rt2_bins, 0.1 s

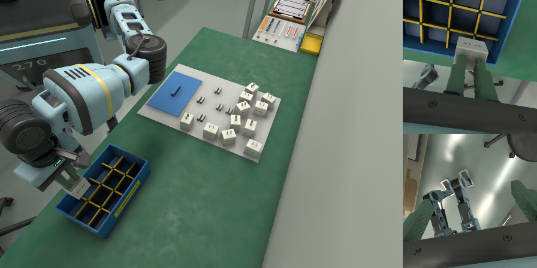R 280 -299 257, 0 0 -100, -26 -97 0, 110. L 570 0 151, -1 1 -100, 61 -79 -1, 13. Base. Camera 908 152 682, -51 29 -81, 43 90 5

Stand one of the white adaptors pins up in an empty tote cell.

0 128 128 128 128 128 128 0 130 120 128 128 128 130 254 128 128 128
